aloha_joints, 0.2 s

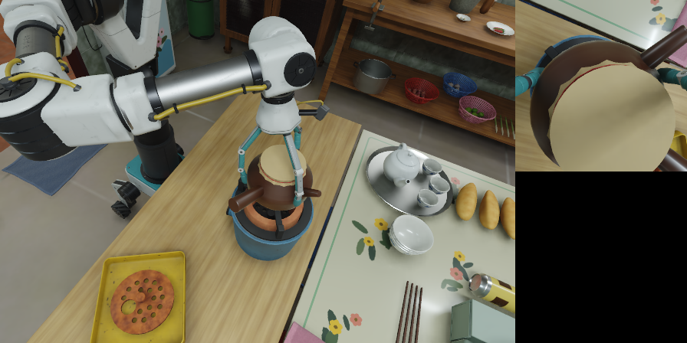R joints 98 40 -83 89 -101 95 -39, 629 -162 1005, 24 -9 -97, -6 -100 7, 137, tips 0 -74 199, 64 39 200, -65 39 200. Torso joints 321. Camera 750 -540 1539, -26 55 -80, 84 53 9
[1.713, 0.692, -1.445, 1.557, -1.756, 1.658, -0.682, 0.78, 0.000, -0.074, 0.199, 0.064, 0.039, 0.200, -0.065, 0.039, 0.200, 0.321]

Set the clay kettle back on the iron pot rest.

[1.704, 0.698, -1.473, 1.568, -1.763, 1.626, -0.671, 0.70, 0.000, -0.030, 0.198, 0.008, 0.003, 0.194, -0.008, 0.003, 0.194, 0.320]
